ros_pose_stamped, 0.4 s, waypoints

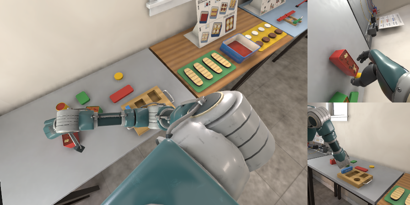R 512 123 100, 47 -17 -87, 31 95 -1, 63, tips 15 8 125, 24 86 126, 7 86 126, -10 40 66, -21 39 59. Base. Camera 99 -46 687, 33 -33 -88, -70 -71 0
pose: {position: {x: 0.5116, y: 0.1227, z: 0.0995}, orientation: {x: 0.152, y: 0.954, z: -0.048, w: 0.254}}
gripper: {position: 0.0633}
thumb: {thumb_x: 0.0147, thumb_y: 0.0076, thumb_z: 0.1245}
index: {index_x: 0.0239, index_y: 0.0860, index_z: 0.1258}
middle: {middle_x: 0.0066, middle_y: 0.0859, middle_z: 0.1256}
ring: {ring_x: -0.0098, ring_y: 0.0401, ring_z: 0.0657}
little: {little_x: -0.0215, little_y: 0.0395, little_z: 0.0593}
base: {forward: 0.0000, left: 0.0000, turn_left: 0.000}

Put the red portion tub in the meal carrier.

pose: {position: {x: 0.5201, y: 0.1397, z: 0.0883}, orientation: {x: 0.153, y: 0.954, z: -0.044, w: 0.256}}
thumb: {thumb_x: 0.0148, thumb_y: 0.0078, thumb_z: 0.1244}
index: {index_x: 0.0238, index_y: 0.0857, index_z: 0.1258}
middle: {middle_x: 0.0062, middle_y: 0.0852, middle_z: 0.1256}
ring: {ring_x: -0.0099, ring_y: 0.0402, ring_z: 0.0649}
little: {little_x: -0.0211, little_y: 0.0395, little_z: 0.0592}
